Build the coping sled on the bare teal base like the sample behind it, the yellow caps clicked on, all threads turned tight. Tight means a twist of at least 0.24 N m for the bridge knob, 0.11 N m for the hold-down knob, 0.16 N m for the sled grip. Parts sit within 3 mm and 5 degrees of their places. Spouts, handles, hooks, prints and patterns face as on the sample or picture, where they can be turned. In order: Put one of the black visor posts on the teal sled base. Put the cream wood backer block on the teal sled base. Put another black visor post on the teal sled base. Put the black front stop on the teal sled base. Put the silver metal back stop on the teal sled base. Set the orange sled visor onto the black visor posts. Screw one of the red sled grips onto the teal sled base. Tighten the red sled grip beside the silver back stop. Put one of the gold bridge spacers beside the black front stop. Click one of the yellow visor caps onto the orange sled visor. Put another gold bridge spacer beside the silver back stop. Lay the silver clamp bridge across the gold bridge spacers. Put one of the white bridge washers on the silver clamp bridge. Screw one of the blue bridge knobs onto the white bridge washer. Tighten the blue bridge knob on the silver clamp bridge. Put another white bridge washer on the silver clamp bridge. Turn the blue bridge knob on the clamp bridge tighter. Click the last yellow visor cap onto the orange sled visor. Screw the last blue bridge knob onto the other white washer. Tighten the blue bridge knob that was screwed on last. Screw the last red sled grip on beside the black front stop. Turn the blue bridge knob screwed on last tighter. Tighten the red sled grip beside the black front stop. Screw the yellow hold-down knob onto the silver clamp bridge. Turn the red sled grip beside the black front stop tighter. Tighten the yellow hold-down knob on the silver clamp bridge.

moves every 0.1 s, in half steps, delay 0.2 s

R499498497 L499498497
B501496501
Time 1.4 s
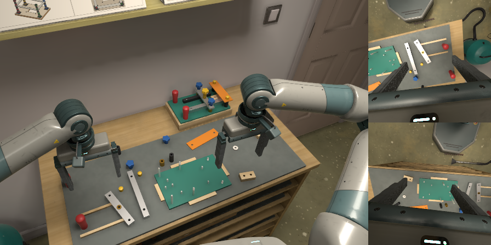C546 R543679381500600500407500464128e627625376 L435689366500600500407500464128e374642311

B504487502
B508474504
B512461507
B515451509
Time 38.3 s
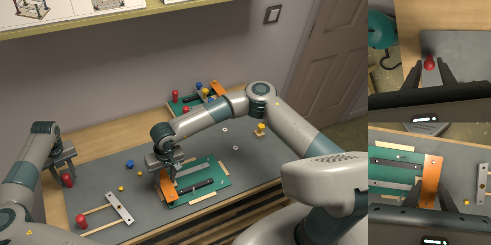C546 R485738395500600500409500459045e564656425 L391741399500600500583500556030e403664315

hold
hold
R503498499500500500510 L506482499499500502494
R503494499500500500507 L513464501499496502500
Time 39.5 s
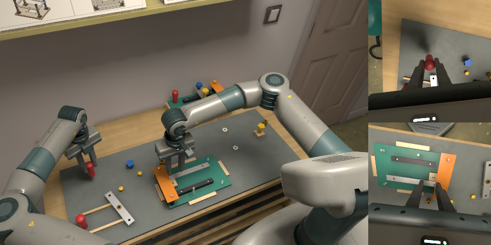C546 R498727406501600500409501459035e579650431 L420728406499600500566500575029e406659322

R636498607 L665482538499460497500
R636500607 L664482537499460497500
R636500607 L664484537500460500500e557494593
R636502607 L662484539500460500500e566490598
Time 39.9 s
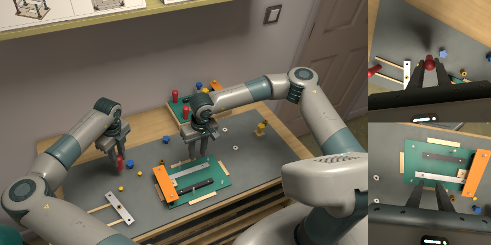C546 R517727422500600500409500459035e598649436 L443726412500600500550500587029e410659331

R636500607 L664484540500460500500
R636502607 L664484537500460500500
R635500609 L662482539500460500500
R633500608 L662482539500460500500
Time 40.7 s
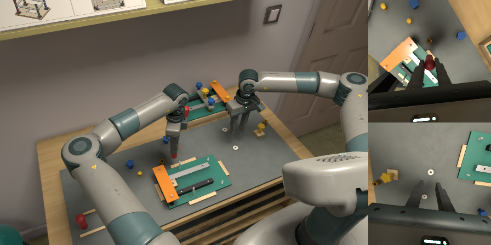C546 R564728459500600499409499459035e645651432 L499721425500600499505501600029e439656365

R633506605e559508478 L651512534502464501500
R630514605 L636532531502466501500
R621536597 L596548520503476499500
R605558585 L553552510501486498500
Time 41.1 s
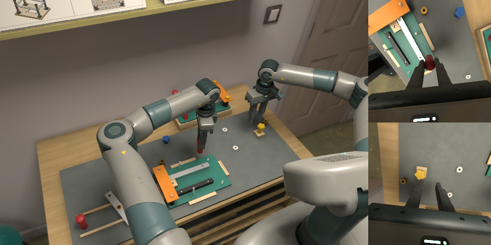C546 R586729476500600499409499459035e656652428 L524722431499600499484501599029e459656377

R574568559 L519536503
R542562534 L506520499
R518542513
hold
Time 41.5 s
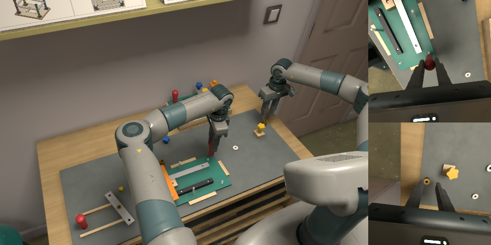C546 R600738487500600499409499459035e658656427 L531729433500600499478501598029e465660379

hold
hold
hold
hold
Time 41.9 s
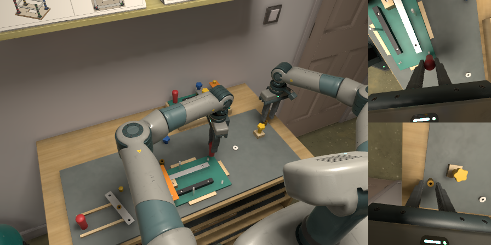C546 R601742489500600500409500459035e658659427 L531730433500600500478500598029e465661380

hold
R498496496 L498498496
R496496495 L494498494
hold
R495496497
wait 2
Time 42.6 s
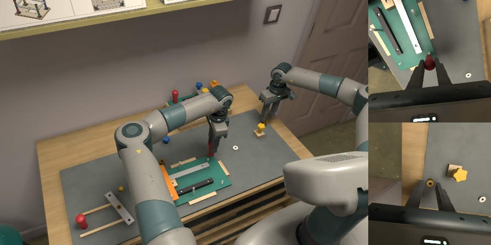C546 R601742488500600500409500459035e658658427 L531730433500600500478500598029e464661379

hold
L490506496
L483514494
L483522494
L489524495
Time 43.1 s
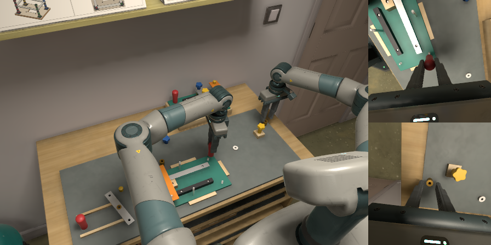C546 R600742489500600500409500459035e658658427 L530730432500600499478500598029e464661379

L495526497
L498528499
L499524497
L499518497
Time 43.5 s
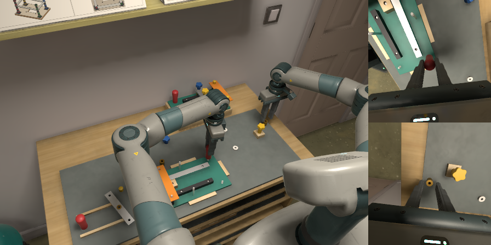C546 R600742489500600500409500459035e658658427 L528735432500600499478501598029e463664378

hold
hold
L498500499500500500500
hold
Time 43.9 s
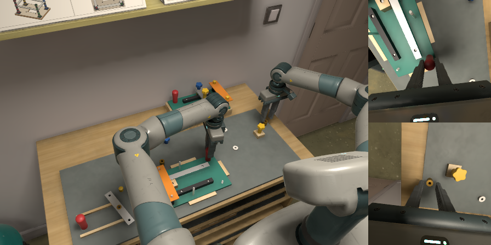C546 R600742488500600500409500459035e658658427 L528737432500600500478500598029e463665378

hold
L499502497501548498505
L501502498501596498500
L501502498500634500500
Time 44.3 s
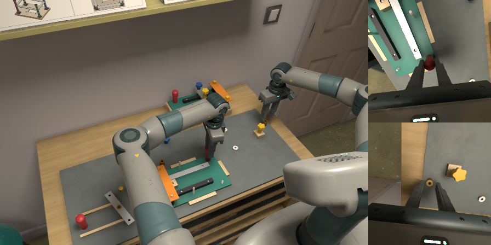C546 R600742488500600500409500459035e658659427 L528737432500600500483500598029e463665378

L501502498500648500500
L502502497501654498500
L502502497501656498500
L500502496500658500500
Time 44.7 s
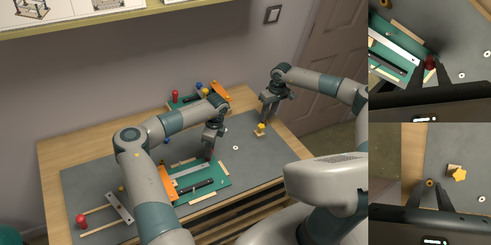C546 R600742488500600500409500459035e658659427 L528737432500600500556500583029e463664378

L500502496500656500500
L500502496500654500500
L500502496500652500500
L500502496500650500500
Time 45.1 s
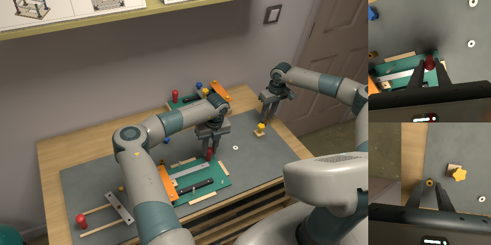C546 R600742489500600500409500459035e658659427 L528738432500600500598500522029e463663378

L500502496500650500500
L500502496500650500500
L500502496500650500500
L499502494500650500500
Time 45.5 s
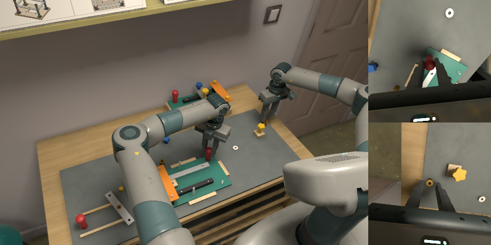C546 R600742489500600500409500459035e658659427 L528738432500600500575500434029e462662378

L499502494500650500500
L499502494500650500500
L499502494500650500500
L498502496500650500500
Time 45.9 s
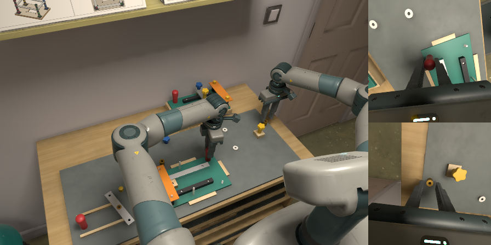C546 R601742489500600500409500459035e658659427 L528738432500600501502501400029e462662378

L498502496500648500500
L498502496500648500500
L499502497499648502500
L499502497500650500500
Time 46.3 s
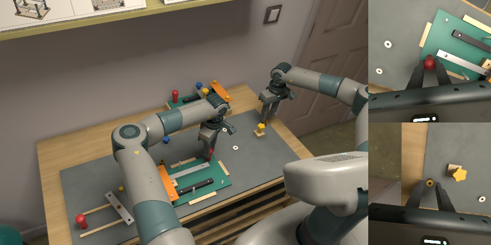C546 R601742489500600500409500459035e658658427 L528738432500600500428501430029e462661378

L499502497500650500500
L499502497500650500500
L499502497502650501500
L499502497502638501500
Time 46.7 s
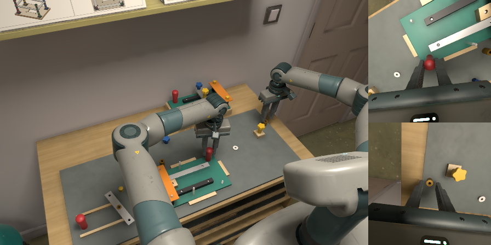C546 R600742488500600500409500459035e658658427 L528738432500600500400500495029e462661378

L499502497500598500500
L499502497500544500510
L498502496500470500509
L499502494502410501500
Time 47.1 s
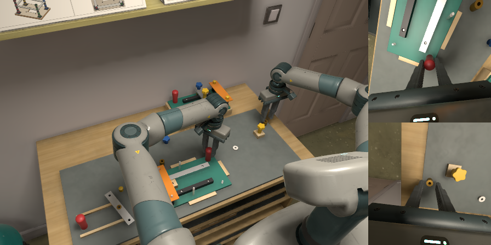C546 R600742488500600500409500459035e658659427 L528738432500600500420500560029e463661378

L499498494502372501500
R500496496 L500496496500356500500
L499498497500350500500
L499498497500348500500e506502502
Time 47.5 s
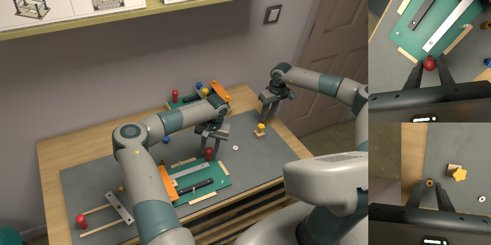C546 R600742489500600500409500459035e658659427 L528738432500600500402500518038e462661378

L499498497500348500500
L499498497500348500500
L499500497500348500500
L499498497500348500500
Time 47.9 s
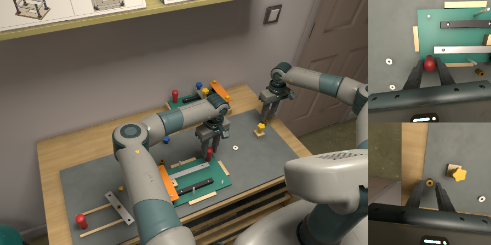C546 R601742488500600500409500459035e658658427 L528738432500600500421500438038e463661378

L499498497500348500500
L499498497503348499500e501500503
L499498497503346499500
L499496497502346501500
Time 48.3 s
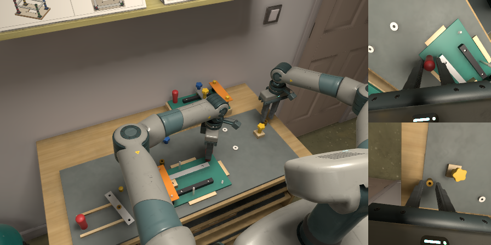C546 R601742488500600500409500459035e658658427 L528738432500600500505500400038e463662378

L499496497500348500500
L499496497500348500500
L499498497500348500500
L498498499500348500500
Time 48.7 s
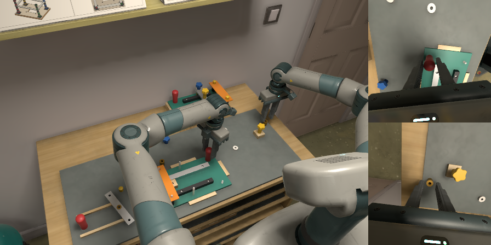C546 R601742488500600500409500459035e658659427 L528738432500600500579500438038e463662378

L498498499500348500500
L499498497500348500500
L499498497502348501500
L499500497502346501500
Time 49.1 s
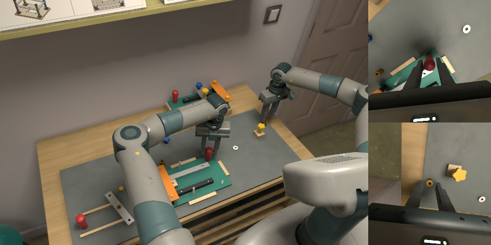C546 R601742488500600500409500459035e658659427 L528738432500600500598500519038e463663378

L499500497502346501500
L499498497500358500500
L498498496500400500500
L498498496500456500486
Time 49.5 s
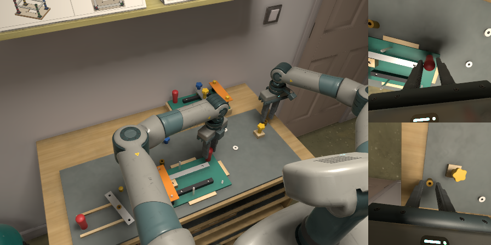C546 R601742488500600500409500459035e658659427 L528738432500600500559500581038e463664378

L499498497500530500500
L499498497500590500500
L499498497500630500500
L499498497501646498500
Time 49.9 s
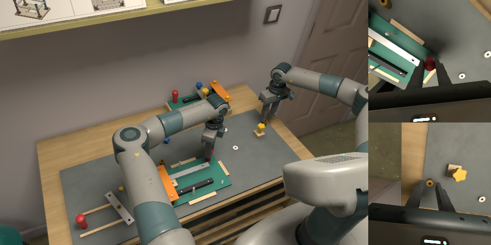C546 R601742488500600500409500459035e658659427 L528738432500600500550500587029e463664378

L499498497500650500500
L499498497500652500500
L499498497500652500500
L499498497500652500500
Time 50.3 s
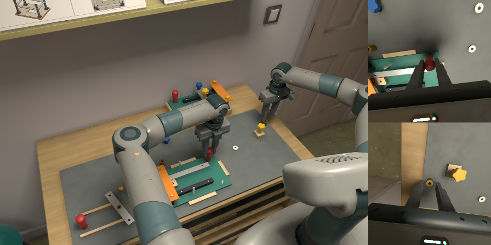C546 R601742488500600500409500459035e658659427 L528738432500600500597500523029e463663378

L499498497500652500500
L499498497500652500500
L499498497500654500500
L499498497500654500500
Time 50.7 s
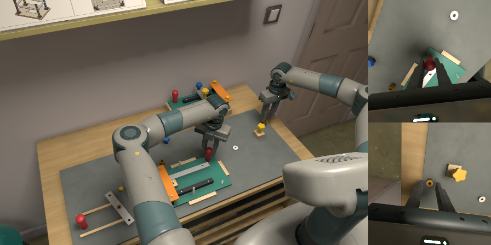C546 R601742488500600500409500459035e658659427 L528738432500600500581500442029e462663378

L499498497500654500500
L499498497500652500500
L499498497500652500500
L499498497500652500500
